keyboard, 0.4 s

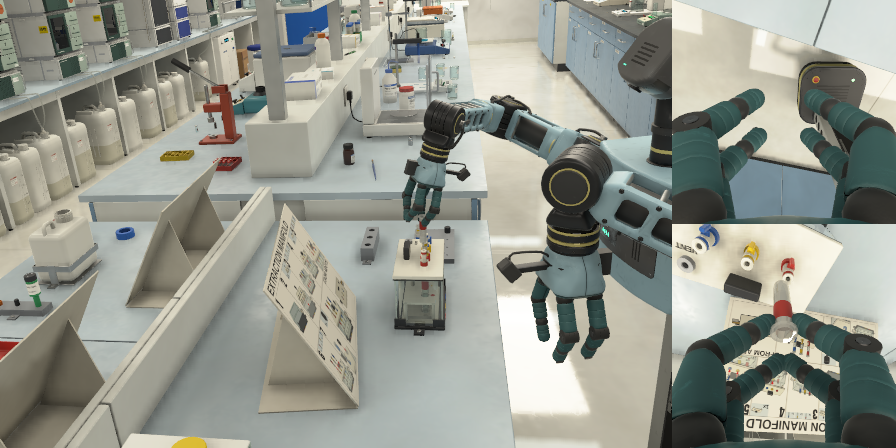R 134 543 1293, -30 95 -5, 21 1 -98, 8, tips 19 -12 130, 19 12 131, -19 5 128, -19 -5 128. L 260 481 703, 0 100 0, -11 0 99, 30, tips 19 23 131, 19 -23 131, -19 -23 131, -19 23 131. Base. Camera 798, -3 39 92, 100 7 0

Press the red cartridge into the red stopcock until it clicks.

R> s1 x8
